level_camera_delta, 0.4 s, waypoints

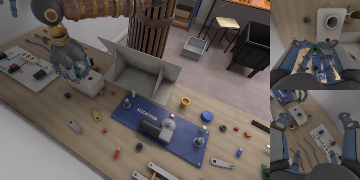R -491 307 689, 18 74 -64, -91 37 17, 195, tips 0 -110 179, 109 0 179, 0 109 179, -109 0 179. L -247 474 416, 0 100 -2, -26 1 97, 25, tips 0 22 178, 22 -1 178, -1 -23 178, -22 1 178. Base. Camera 644, 3 81 59, 100 -4 0

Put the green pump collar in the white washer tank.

R500501499500500500500m500500500 L527497548501500500485t500489494i484503492m502517491r517497491 B499500500
